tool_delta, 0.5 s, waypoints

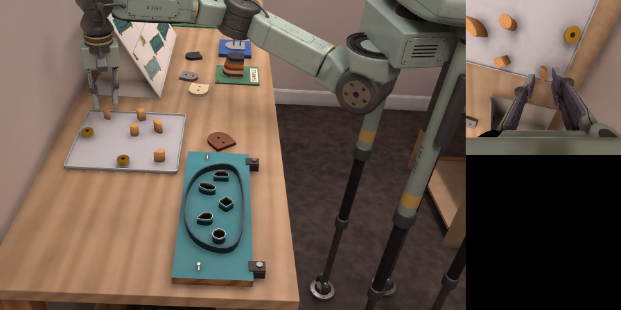R -280 627 1036, 0 100 0, -96 0 -26, 30. Base. Camera 687, 3 60 80, 100 -6 0

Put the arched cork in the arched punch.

R501501518500500502493 B500500500
